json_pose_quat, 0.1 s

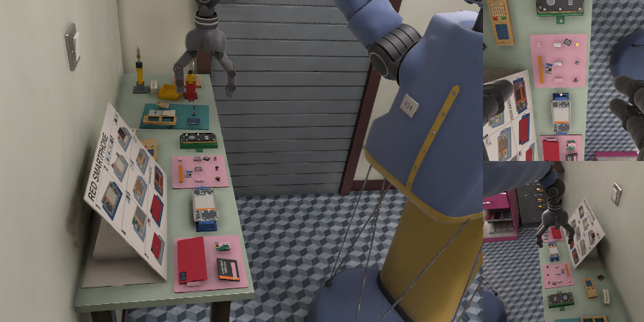R 636 -356 284, 0 0 -100, -95 32 0, 116, tips 0 -70 177, 15 68 178, -15 68 178. Camera 998 709 800, -35 -75 -56, -92 38 7
{"arm": {"position": [0.636, -0.356, 0.284], "rotation": [0.001, -0.584, 0.812, -0.001], "gripper": 0.116, "thumb": [0.000, -0.070, 0.177], "index": [0.015, 0.068, 0.178], "middle": [-0.015, 0.068, 0.178]}}

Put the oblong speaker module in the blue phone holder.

{"arm": {"position": [0.636, -0.356, 0.281], "rotation": [0.001, -0.591, 0.807, 0.000], "gripper": 0.114, "thumb": [0.000, -0.066, 0.177], "index": [0.015, 0.066, 0.178], "middle": [-0.015, 0.066, 0.178]}}
